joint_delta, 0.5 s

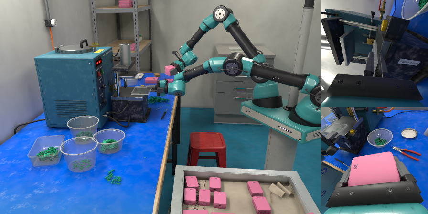R joints 60 20 104 94 43 41, 441 -682 207, 91 -6 -42, -6 -100 1, 81. L joints -52 88 46 34 -38 49, 682 -496 169, 84 -54 0, 0 0 -100, 8. Camera 1346 1050 710, -40 -84 -37, -90 44 -2

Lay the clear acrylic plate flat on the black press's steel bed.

R500499500499500501495 L502512485498502500516
